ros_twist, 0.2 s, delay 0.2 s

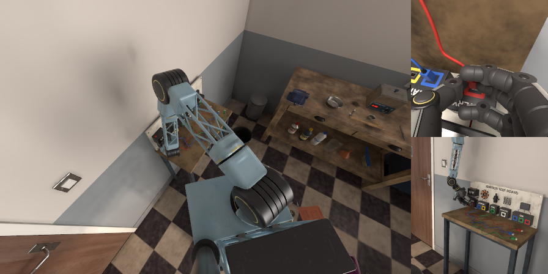R 629 359 60, 57 22 -79, -60 77 -22, 11, tips 0 -30 180, 30 -16 152, 0 4 171, -30 -19 145. Base. Head -13 58. Camera 6 188 1138, 51 -12 -85, -22 -98 0

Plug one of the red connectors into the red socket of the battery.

twist: {linear: {x: 0.005, y: 0.010, z: 0.000}, angular: {x: 0.00, y: 0.00, z: 0.00}}
gripper: {position: 0.000}
thumb: {thumb_x: 0.000, thumb_y: 0.000, thumb_z: 0.000}
index: {index_x: 0.000, index_y: 0.000, index_z: 0.000}
middle: {middle_x: 0.000, middle_y: 0.000, middle_z: 0.000}
ring: {ring_x: 0.000, ring_y: 0.000, ring_z: 0.000}
cmd_vel: {linear: {x: 0.000, y: 0.000}, angular: {z: 0.00}}
head: {pan: 0.00, tilt: 0.00}
